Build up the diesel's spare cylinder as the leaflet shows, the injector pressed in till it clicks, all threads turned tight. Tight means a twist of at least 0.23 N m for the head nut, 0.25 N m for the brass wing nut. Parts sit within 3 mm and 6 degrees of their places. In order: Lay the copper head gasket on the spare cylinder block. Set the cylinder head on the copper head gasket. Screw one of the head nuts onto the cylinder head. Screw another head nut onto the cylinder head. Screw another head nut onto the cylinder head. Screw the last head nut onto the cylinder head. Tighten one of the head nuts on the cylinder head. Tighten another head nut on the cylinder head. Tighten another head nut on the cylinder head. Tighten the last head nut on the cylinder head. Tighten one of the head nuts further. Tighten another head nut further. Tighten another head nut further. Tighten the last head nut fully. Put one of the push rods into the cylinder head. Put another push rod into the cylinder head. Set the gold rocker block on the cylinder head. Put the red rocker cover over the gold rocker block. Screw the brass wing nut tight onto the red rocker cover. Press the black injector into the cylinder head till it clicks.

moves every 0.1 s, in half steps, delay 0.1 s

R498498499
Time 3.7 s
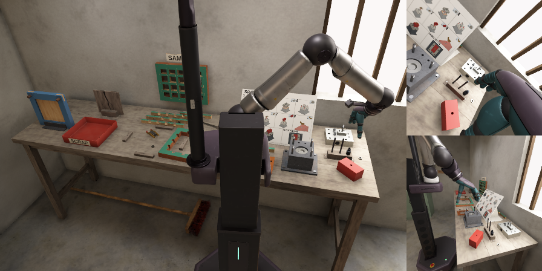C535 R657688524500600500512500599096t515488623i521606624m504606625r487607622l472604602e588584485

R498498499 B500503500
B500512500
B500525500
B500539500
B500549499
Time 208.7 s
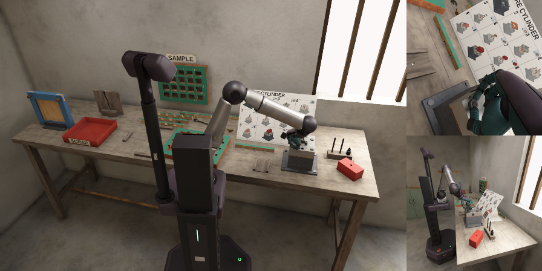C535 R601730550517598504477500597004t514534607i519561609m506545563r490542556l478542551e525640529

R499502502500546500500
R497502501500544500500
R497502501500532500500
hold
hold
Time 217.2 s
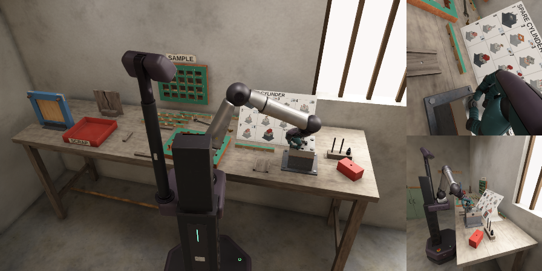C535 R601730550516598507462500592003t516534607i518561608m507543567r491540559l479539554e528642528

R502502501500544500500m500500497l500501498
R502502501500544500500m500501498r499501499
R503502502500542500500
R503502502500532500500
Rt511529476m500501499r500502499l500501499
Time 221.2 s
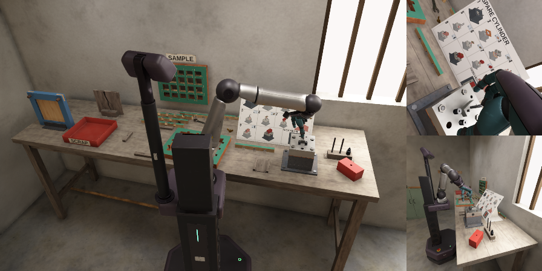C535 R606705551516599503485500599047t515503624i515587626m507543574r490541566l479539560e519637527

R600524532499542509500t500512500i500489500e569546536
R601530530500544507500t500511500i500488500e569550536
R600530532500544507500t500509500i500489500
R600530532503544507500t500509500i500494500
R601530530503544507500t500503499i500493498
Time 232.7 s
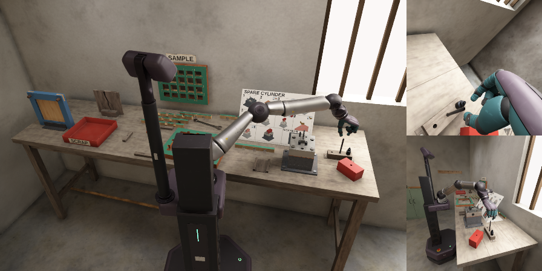C535 R669724566500600500599500513011t515528624i515566625m506544574r490540566l479540559e554678551

R500550500
R498542499
R498524499
hold
hold
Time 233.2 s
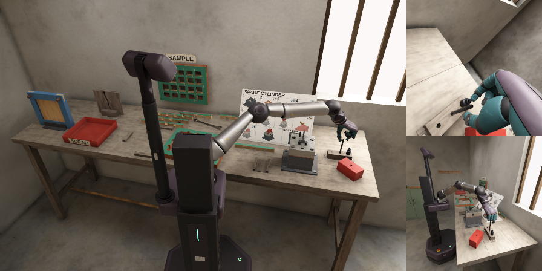C535 R670733566500600500599500513011t515528624i515566625m506544574r490540566l479540559e554680553

hold
Rt500504500i500495500
hold
Rt500504500i501495500
Rt500504500i501495500
Rt500504500i501495500
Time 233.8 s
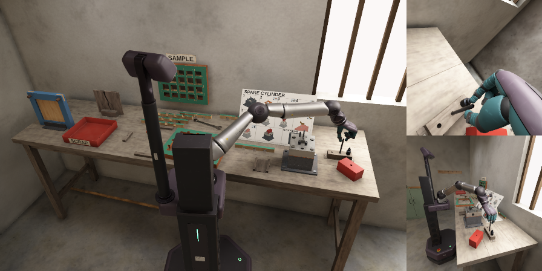C535 R670733566500600500599500513005t515532624i516561625m506544574r490540566l479540559e554680553

Rt500504500i500495500
Rt500504500i500495500
Rt500501500
Rt500504499i501495498m500500499r500500499l500500499
Rt500505498i501494497m500500497r500500497l500500497
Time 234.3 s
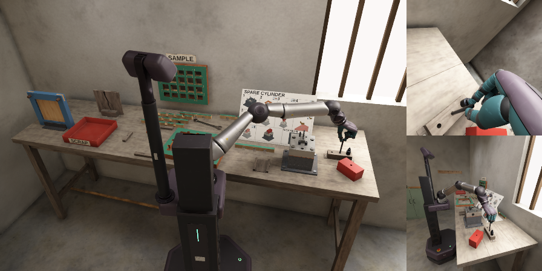C535 R670733566500600500599500513000t515535625i516556626m506544574r490540566l479540559e554680553

R497496498t500508498i501493498
R498480499t501508498m500500497r500500497l501500498
R498462499m500500497r500500497l501501498
R498446499t502507498m500500497l501501498
R497440498
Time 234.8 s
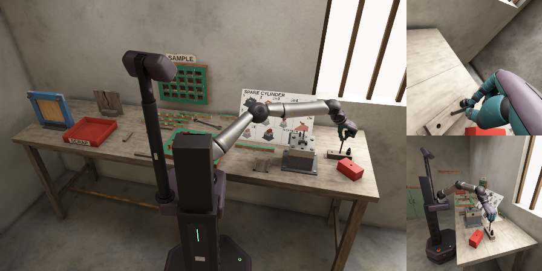C535 R670731566500600500599500513000t514536624i516555626m506544570r490540562l479540556e554679552

R495430497m500500498r500501498l500500498
R489418498
R472404500502502501500
R451396504502504501500
R423406508500508500500e428430534
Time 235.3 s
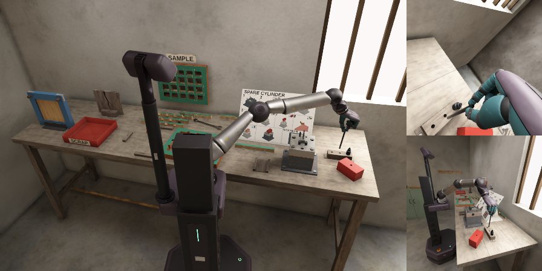C535 R668715566500600500599500513000t515536624i516555626m507544567r490541559l478540553e554676549

R402420512500510500500e403420549
R387436514500512500500e384420554
R381446513500512500500
R379452512499512502500
R377456511499512502500
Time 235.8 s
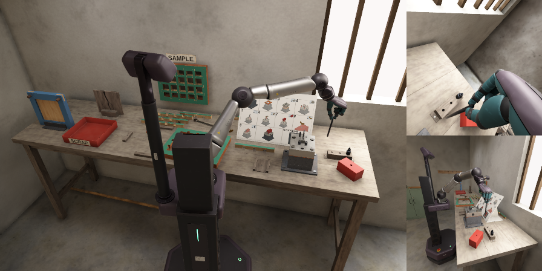C535 R649699569501600501600499506000t515536624i516555626m507544567r490541559l478540553e534659558

R382458511499512502500
R389466511499512502500
R416488508e417474511
R446512505500506500500e446490512
R476520502e475500511
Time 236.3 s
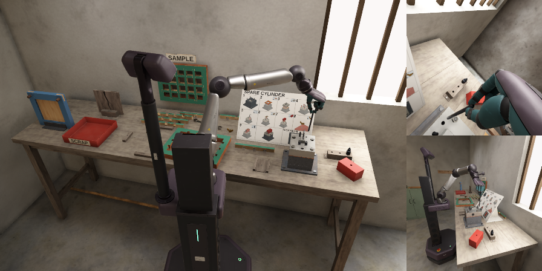C535 R625691571500600501600500498000t515536624i516555626m507544567r490541559l478540553e510648560

Re491502504
hold
hold
hold
R502504497
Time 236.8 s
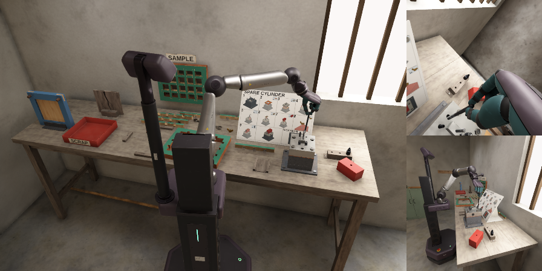C535 R622694572500600501600500496000t515536624i516555626m507544567r490541559l478540553e506648562

R506510494
R507512492
R507512492
hold
hold
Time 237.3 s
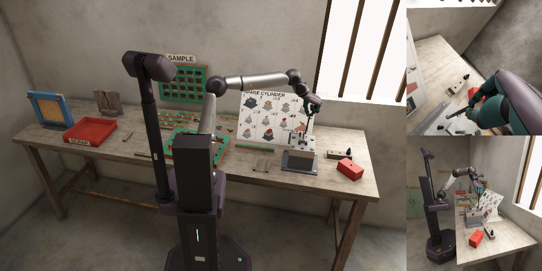C535 R623696571500600501600500496000t515536624i516555626m507544567r490541559l478540553e507648562

hold
hold
R497500501
R496500502
hold
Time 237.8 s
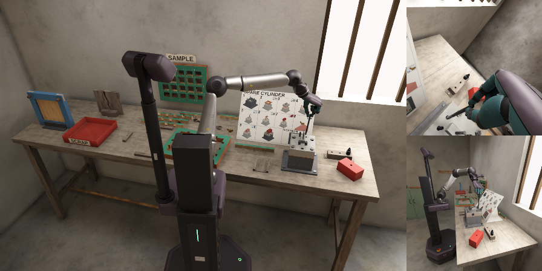C535 R623697571500600501600500496000t515536624i516555626m507544567r490541559l478540553e507648562

hold
hold
hold
R498498499
R502498497
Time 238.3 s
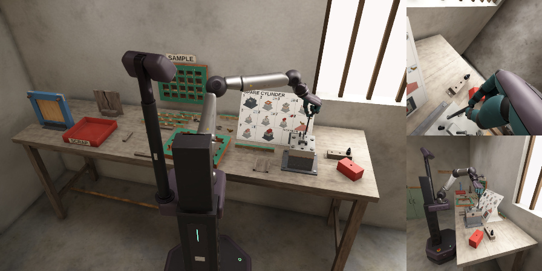C535 R623697571500600501600500496000t515536624i516555626m507544567r490541559l478540553e507648562

R509498489
R511498486
hold
hold
hold
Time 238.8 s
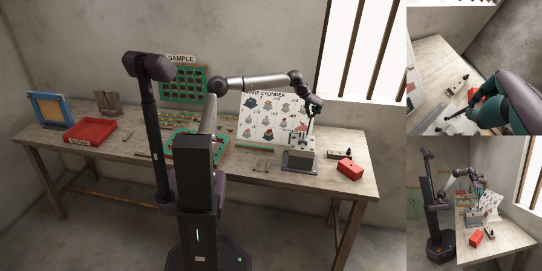C535 R625697570500600501600500496000t515536624i516555626m507544567r490541559l478540553e509649562

hold
R497506498
R495514497
R495520497
R498520496
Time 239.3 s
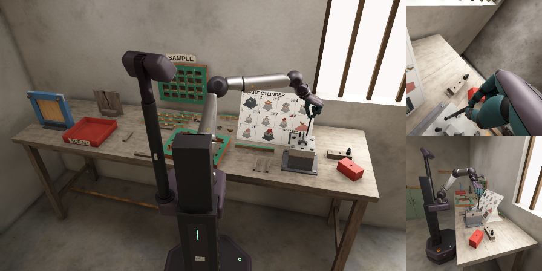C535 R625698570500600501600500496000t515536624i516555626m507544567r490541559l478540553e508649562

R499520497
R498522499
R497534498
R494550499
R492566498
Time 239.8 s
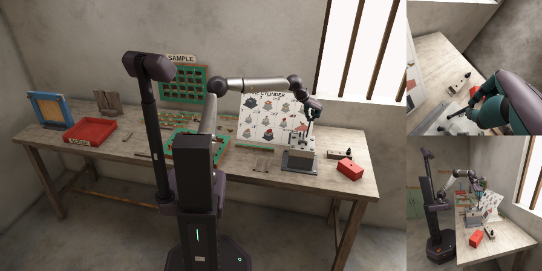C535 R624703570500600501600500496000t515536624i516555626m507544567r490541559l478540553e508649562

R491576499
R491576499
R491572499
R494556499
R497538498
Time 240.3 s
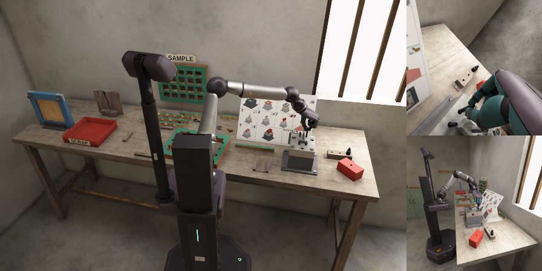C535 R623718570500600501600500496000t515536624i516555626m507544567r490541559l478540553e508651565

R498520496
hold
hold
hold
hold
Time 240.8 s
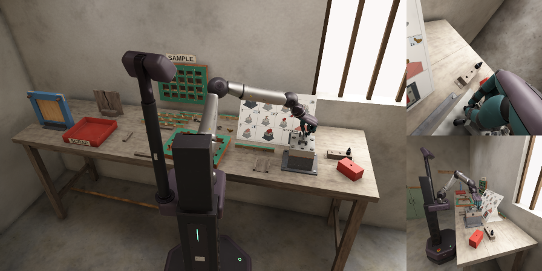C535 R623724570500600501600500496000t515536624i516555626m507544567r490541559l478540553e509652565

Rt501503499i501496499
Rt500501500i500499500
Rt500498500i500502500
Rt500496500i499504500
Rt500490500i499512499m500500502r500500502l500500502
Rt500492500i499510499m500499503r500500503l500500503
Rt500497500m500499504r500500504l500500503
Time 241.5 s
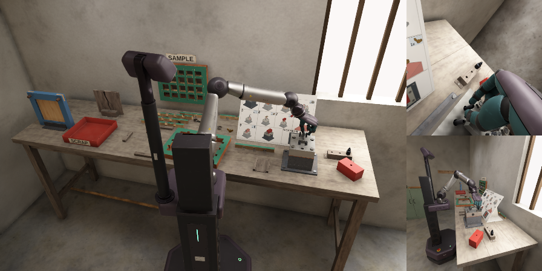C535 R623724570500600501600500496006t515531625i516560626m507544567r490541559l478540554e509651565

Ri500501500m500499504r500501503
R498492499m500500502r500500502l500500502
R498480499m500500502r500500502e497502505
R498464499m500500502
R499450497l501500501
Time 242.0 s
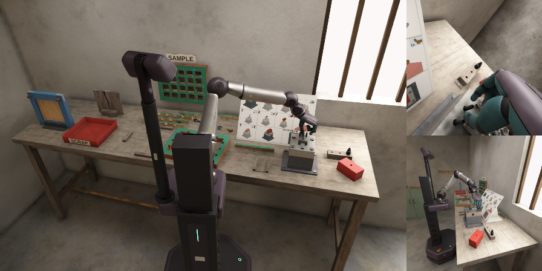C535 R623723570500600501600500496011t515528625i515566626m507543572r490541564l478540558e509651565

R499438497m500501501r500499501
R499424497l500499501
R498424499l500499501
R498434499
R499456497
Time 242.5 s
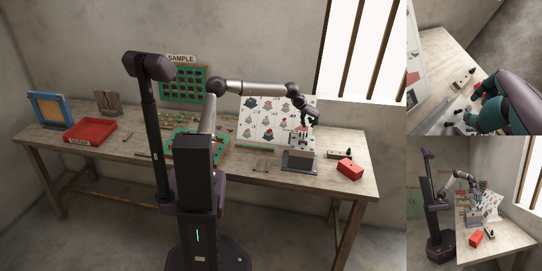C535 R623710570500600501600500496012t515528625i515566626m507544574r490540566l478539559e507649564

R499478497
hold
hold
hold
Rt500499500i500502500m499500501
